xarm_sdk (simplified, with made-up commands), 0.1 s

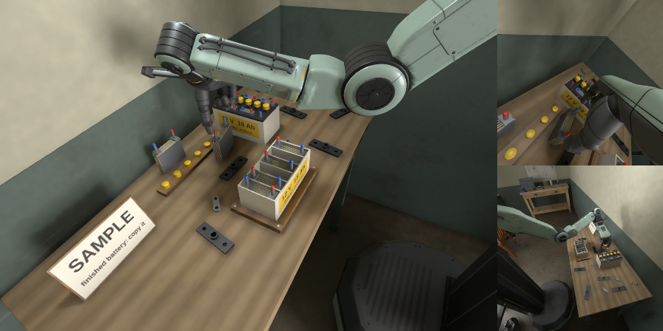R 701 106 128, 0 0 -100, 20 -98 0, 58, tips 20 3 149, 20 109 150, 8 52 89, -14 48 80. Base. Camera 279 571 539, 42 -58 -70, -85 -52 -9
arm.set_servo_cartesian([700.9, 105.6, 128.0, -180.0, 0.0, 11.3])
arm.set_gripper_position(429)
arm.move_thumb(19.9, 3.2, 148.6)
arm.move_index(19.8, 108.8, 150.0)
arm.move_middle(7.9, 52.1, 89.1)
arm.move_ring(-13.6, 48.0, 79.9)
base.move(0.0, 0.0, 0.0)

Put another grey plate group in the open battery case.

arm.set_servo_cartesian([701.6, 106.4, 116.1, -180.0, 0.1, 11.5])
arm.set_gripper_position(433)
arm.move_thumb(19.9, 2.7, 148.6)
arm.move_index(19.6, 109.5, 150.0)
arm.move_middle(7.9, 52.5, 88.8)
arm.move_ring(-13.6, 48.0, 80.0)
